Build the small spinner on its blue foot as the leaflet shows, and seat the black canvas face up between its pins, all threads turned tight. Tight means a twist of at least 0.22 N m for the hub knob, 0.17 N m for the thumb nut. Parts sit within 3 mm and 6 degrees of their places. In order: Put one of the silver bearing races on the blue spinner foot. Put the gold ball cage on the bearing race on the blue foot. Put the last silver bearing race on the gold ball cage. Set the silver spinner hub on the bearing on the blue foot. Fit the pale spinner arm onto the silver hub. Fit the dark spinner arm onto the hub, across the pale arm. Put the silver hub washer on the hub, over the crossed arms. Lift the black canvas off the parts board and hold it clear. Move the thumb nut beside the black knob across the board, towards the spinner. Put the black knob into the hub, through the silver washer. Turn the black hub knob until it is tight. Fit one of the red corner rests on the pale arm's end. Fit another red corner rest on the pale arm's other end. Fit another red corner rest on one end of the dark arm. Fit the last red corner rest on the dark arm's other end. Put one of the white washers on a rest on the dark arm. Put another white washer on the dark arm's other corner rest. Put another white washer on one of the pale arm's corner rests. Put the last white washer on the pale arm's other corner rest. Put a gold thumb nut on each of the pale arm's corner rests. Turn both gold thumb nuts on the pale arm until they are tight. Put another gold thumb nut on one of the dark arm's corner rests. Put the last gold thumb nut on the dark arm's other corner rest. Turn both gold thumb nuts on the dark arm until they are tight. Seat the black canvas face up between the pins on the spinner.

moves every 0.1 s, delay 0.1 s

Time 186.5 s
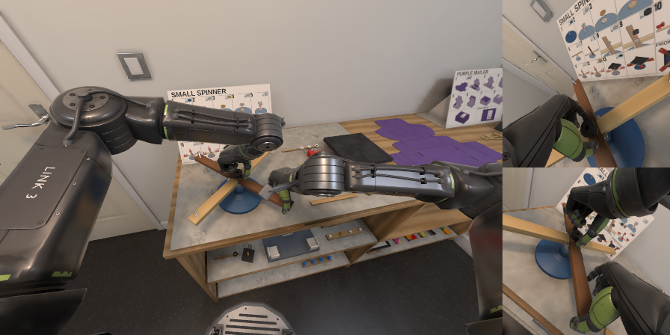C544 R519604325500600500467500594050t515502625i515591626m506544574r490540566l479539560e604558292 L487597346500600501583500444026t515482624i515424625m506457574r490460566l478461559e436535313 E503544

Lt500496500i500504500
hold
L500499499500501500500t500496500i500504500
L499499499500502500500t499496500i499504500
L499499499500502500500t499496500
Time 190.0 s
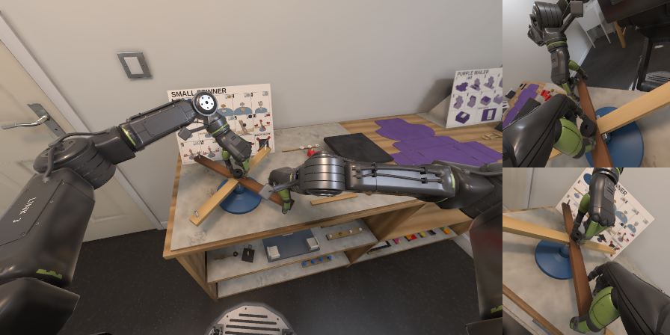C544 R519604325500600500467500594050t515502625i515591626m506544574r490540566l479539560e604557292 L487597346500600500410500543017t514475624i515430625m506456563r490458556l478459552e413556309 E503544

L499498498501457499500t500506500i500495500m500500506r500501506l501501504e470480483
L500499498501458499500t500504500i500498500m500501507l501501503e479464485
L500499499500459500500m500500506e487460487
L500499499500461500500m500500505r500500502l501502503
L500499499500464499500r500500502
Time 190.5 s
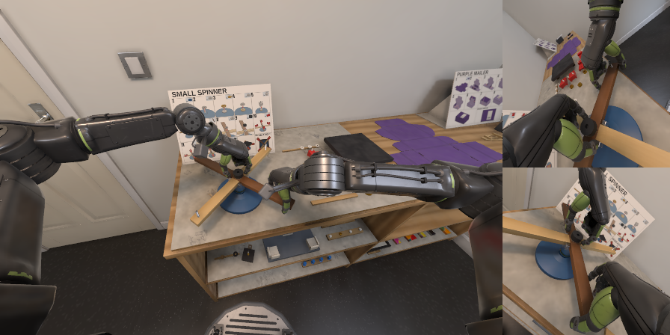C543 R520604325500600500467500594050t515502625i515591626m506544574r490540566l479539560e604558292 L487597346500600501405500467026t515482624i515424625m506457571r490460562l478460555e400542301 E503544

L500498499500464499500r500500502e506475497
L501499499500464500500r500500502l500500501
L501499499500463500500r500500502l500499501e517482505
L501499499500462500500
L500498499500456500500l500499501
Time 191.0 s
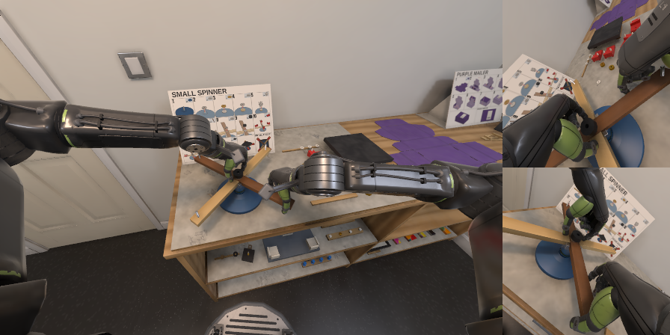C543 R519604326500600500467500594050t515502625i515591626m506544574r490540566l479539560e604558292 L487597346500600501447501415027t515482624i515425625m506456574r490460565l479462558e404530300 E503544

L500498500500448500500e540489516
L501499500500444500500
L501499499500442500500e553494516
L501500498499444500500
L500499498499451500500
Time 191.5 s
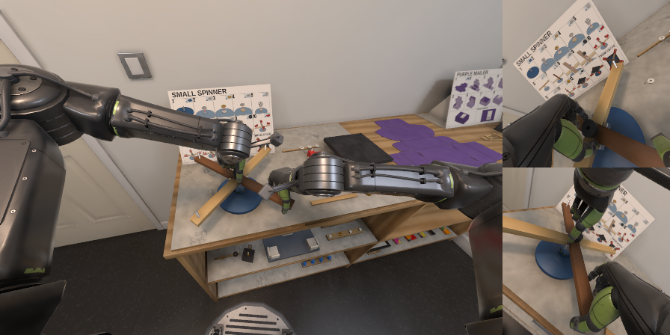C544 R519605326500600500467500594050t515502625i515591626m506544574r490540566l479539560e604558292 L487597346501600501539500408027t515482624i515425625m506456574r490460566l478461559e425526308 E503544

L500499498500466501500e529504506
L500499498500486501500
hold
hold
Lt500498500i500503500
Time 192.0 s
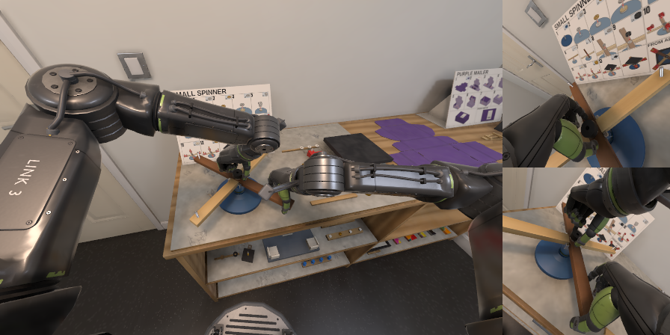C544 R519605325500600500467500594050t515502625i515591626m506544574r490540566l479539560e604558292 L487597345500600501579501438027t515482624i515425625m506456574r490460566l478461559e437527310 E503544

L500500499500501499500t500495500i500506500
hold
L499499499500503500500t500495500i500506500
L499499499500509500500t500496500i500506500
L499499499500516500500t500496500i500503500
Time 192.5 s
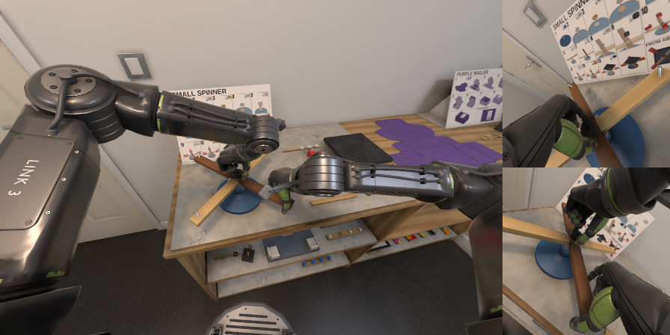C544 R519605325500600500467500594050t515502625i515591626m506544574r490540566l479539560e604558292 L488597345501600501577500436019t515477624i515430626m506456574r490460566l478461559e436527310 E503544

L499499499500529500500t500496499i501506498
L499499500500541500500t501487497i503515496m500500498r500500498l501500498e466496491
L499499499500550499500t502479493i504523492m500500497r500500497
L500499499500555499500t502477493i504524492m500500497l501500497e451505485
L500499498500555499500t501481494i503521493m500500497r500500497
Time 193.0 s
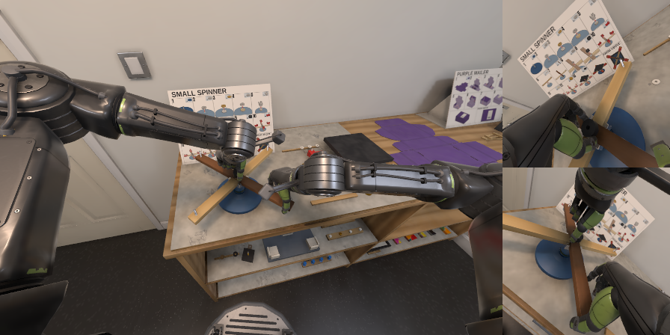C544 R519604325500600500467500594050t515502625i515591626m506544574r490540566l479539560e604557292 L487597346501600500526500403015t515475624i515433625m506456572r490460564l479461558e421526307 E503544

L500499498500553500500t501478494i504525492m500500497r500500497l501500498e461508484
L501499498501546500500m500500497l500500498e473504487
L501498498500539499500m500500497r500500497l500500498
L501499498499535499500t501479493m500500497l500500498
L500499498500534499500
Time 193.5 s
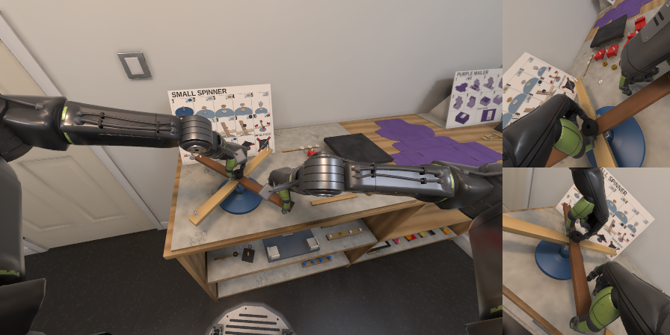C544 R519604325500600500467500594050t515502625i515591626m506544574r490540566l479539560e604558292 L487597346500600501439501421014t515473624i515432626m507456568r490460560l479461554e403530299 E503544

L500499498500534500500t502479493m500500497r500499498l500499498e493529504
L501499498499533500500e497540508
L501499497499534500500e502546510
L500499497500540500500m500499499r500499499l500499499e512550514
L500499497500547501500e524544516
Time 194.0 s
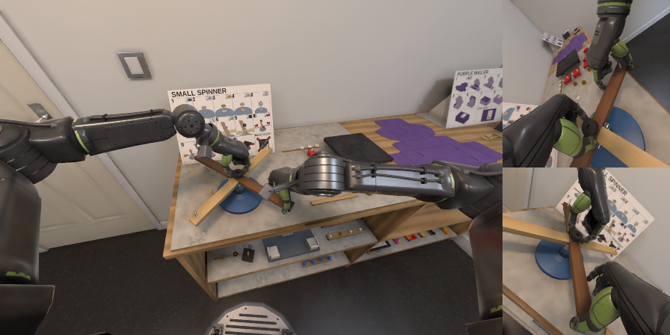C544 R519604325500600500467500594050t515502625i515591626m506544574r490540566l479539560e604558292 L488597346501600501404501472014t515473624i516432626m507456564r490459558l478460552e400546301 E503544

L500500498499550500500t502483495i503522493m500499499r500499499l500499499
L499500498499548500500t502481494i503524491r499499499
L499499497500535500500t503479494i504526491
L499499497500516501500t503481494i504523492r499499499
L498499498500504501500t503478493i504524491r500499499
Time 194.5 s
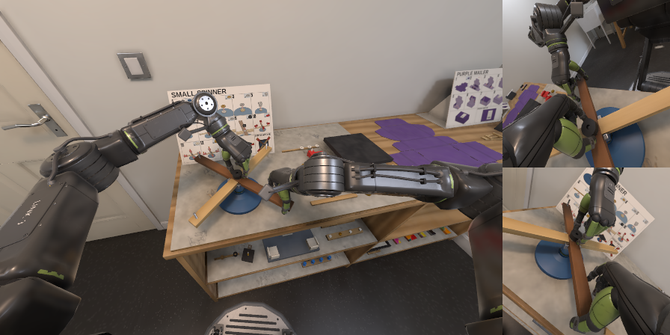C544 R519605325500600500467500594050t515502625i515591626m506544574r490540566l479539560e604558292 L488597345501600500414501551015t514474624i515433625m507455563r490458556l478458551e415559309 E503544

hold
L499499499500500500500
Lt504478493
hold
hold
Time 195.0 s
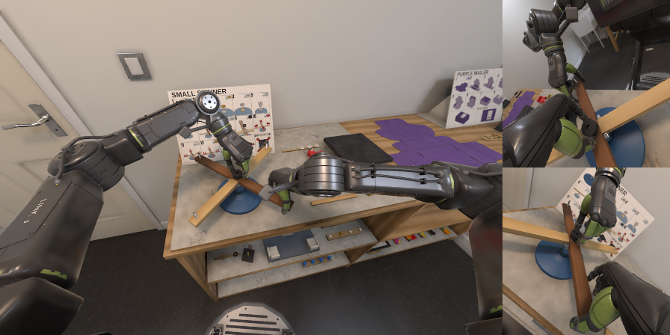C544 R519605325500600500467500594050t515502625i515591626m506544574r490540566l479539560e604558292 L488597346501600499416501555015t514474624i515433625m507455563r490457556l478458551e417559310 E503544

hold
L499499499500500500500
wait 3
L499499498501499501500t503485496i503516495
L498499497501497501500t501497499i501504499
L498499497501491501500t500501500i500499500
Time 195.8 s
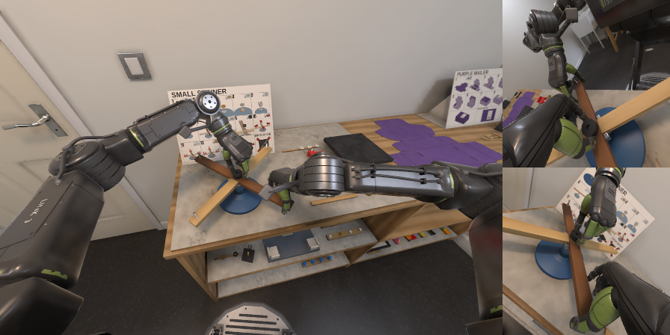C544 R519605325500600500467500594050t515502625i515591626m506544574r490540566l479539560e604558292 L488597346501600500416501555015t514474624i515433625m507455563r490457556l478458551e417559310 E503544

L498499498500484501500t500503500i500497500
L497499498500473501500t501506500i500494500m500500501r500500501l500500501
L498499498500462500500t502507500i500494500m500501505r500502504l500501504
L499499499500456500500i500495500m500501506r500501504l500501503e468492483
L500498499500454500500t501502500i500498500m500500506r500502506l501502505
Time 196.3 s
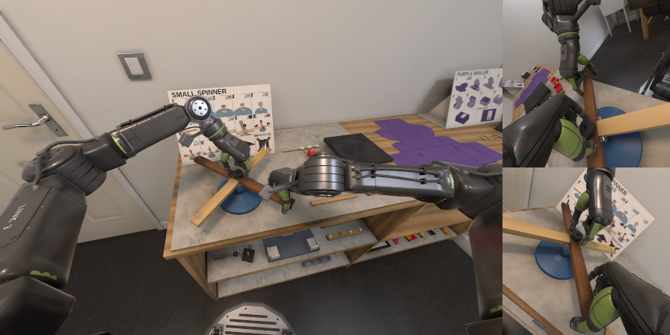C544 R519605325500600500467500594050t515502625i515591626m506544574r490540566l479539560e604558292 L487597345500600500402500518025t514480624i515426625m507455564r490458557l478459552e407559306 E503544

L500498499501455500500m500500506l501500503
L501499498500456500500i500501500m500501505r500500504l500500503
L501498498500457499500r500500502l500500502
L500498499500458499500m500500502r500500502
L500499500500456500500r500500502
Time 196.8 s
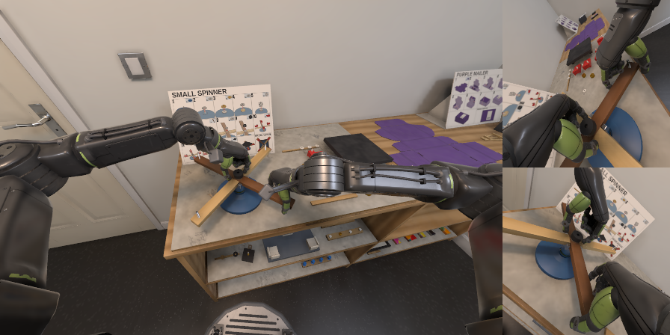C543 R519605326500600500467500594050t515502625i515591626m506544574r490540566l479539560e604558292 L487597345500600500420500439027t515482624i515424625m507457573r490459564l478460558e398552300 E503544

L501499500500453500500l501500501
L501498500500449500500r500500501
L501499499500448500500
L501499499500447501500l500501501
L500499499499448501500e548492518
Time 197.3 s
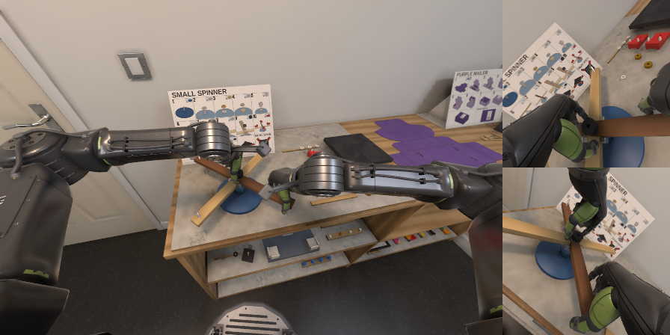C543 R519605326500600500467500594050t515502625i515591626m506544574r490540566l479539560e604558292 L487597345502600501498501400027t515482624i515424625m507456574r490460566l479460559e410550307 E503544

L500500498499448501500e549476513
L500499498499451501500e546465507
L500498499500458501500e540467502
L499498499500473501500e525480500
hold
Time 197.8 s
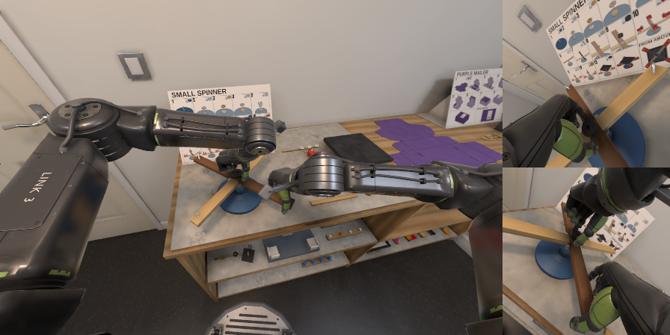C544 R519605325500600500467500594050t515502625i515591626m506544574r490540566l479539560e604558292 L487597345501600501578500437027t515482624i515424625m507456574r490460566l478461560e433538313 E503544

hold
L499499499
Lt500496500i500505500
L501499500500499500500e502496499
L501500501500498499500t500496500i500505500e505495499
